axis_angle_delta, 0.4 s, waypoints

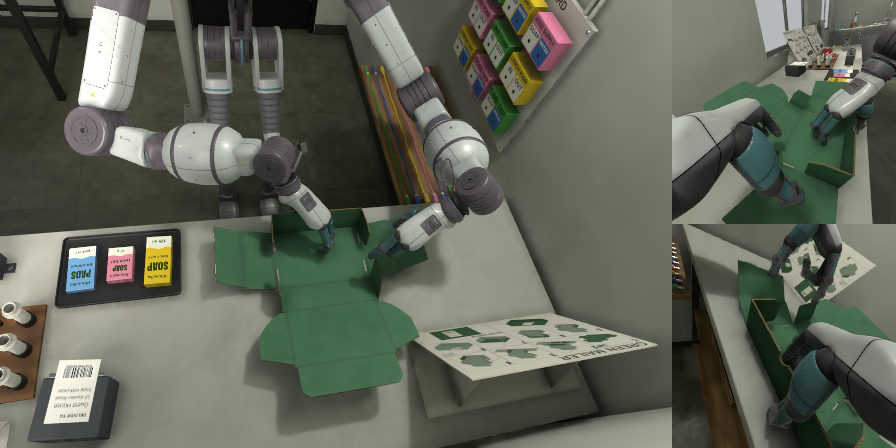R 619 120 21, 3 1 -100, 77 64 3, 87, tips 21 4 153, 30 113 155, 6 112 154. L 707 289 113, -26 -31 -92, -66 75 -7, 67, tips 23 2 153, 21 -117 155, 9 -54 93. Base. Camera 1132 -73 1005, -46 23 -86, 19 97 16

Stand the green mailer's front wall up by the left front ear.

right position: 0.0 -0.1 -0.9; rotation: -0.34 0.92 0.17 1.9; gripper: 9.1; thumb: 0.0 -0.1 0.0; index: 0.0 0.0 0.0; middle: 0.0 0.4 0.2
left position: 1.2 1.0 -0.1; rotation: -0.24 0.46 0.85 17.6; gripper: 8.2; thumb: -0.1 1.0 -0.1; index: 0.1 -1.0 -0.1; middle: 0.0 0.0 0.0
